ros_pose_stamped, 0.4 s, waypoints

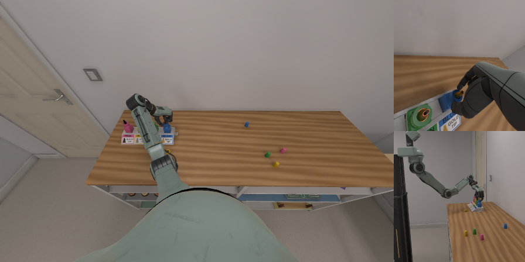R 687 260 126, 0 0 -100, 66 -75 0, 23, tips 18 27 148, 22 84 149, 9 54 79, -14 51 70. Base. Head 5 50. Camera 106 6 758, 64 5 -77, 8 -100 0
pose: {position: {x: 0.6870, y: 0.2597, z: 0.1264}, orientation: {x: -0.937, y: -0.351, z: -0.001, w: 0.000}}
gripper: {position: 0.0230}
thumb: {thumb_x: 0.0182, thumb_y: 0.0267, thumb_z: 0.1481}
index: {index_x: 0.0223, index_y: 0.0836, index_z: 0.1494}
middle: {middle_x: 0.0085, middle_y: 0.0541, middle_z: 0.0790}
ring: {ring_x: -0.0142, ring_y: 0.0505, ring_z: 0.0698}
base: {forward: 0.0000, left: 0.0000, turn_left: 0.000}
head: {pan: 0.080, tilt: 0.879}

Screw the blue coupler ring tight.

pose: {position: {x: 0.6868, y: 0.2597, z: 0.1257}, orientation: {x: -0.937, y: -0.351, z: 0.000, w: 0.000}}
gripper: {position: 0.0059}
thumb: {thumb_x: -0.0020, thumb_y: 0.0391, thumb_z: 0.1484}
index: {index_x: 0.0405, index_y: 0.0722, index_z: 0.1497}
middle: {middle_x: 0.0085, middle_y: 0.0541, middle_z: 0.0820}
ring: {ring_x: -0.0142, ring_y: 0.0506, ring_z: 0.0730}
base: {forward: 0.0001, left: 0.0000, turn_left: 0.000}
head: {pan: 0.082, tilt: 0.880}
